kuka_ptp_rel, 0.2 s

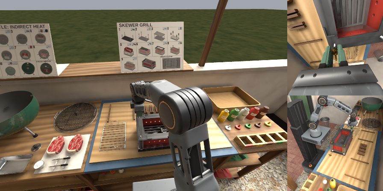R joints -18 23 98 0 60 -71, 498 142 190, 0 -1 -100, -100 1 0, 17. Torso joints 460. Base. Camera 25 159 718, 77 -7 -63, -9 -100 0

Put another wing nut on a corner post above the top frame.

PTP_REL {A1 -0.07, A2 0.27, A3 -0.07, A4 0.09, A5 -0.14, A6 -0.47}
GRIP(0.3)
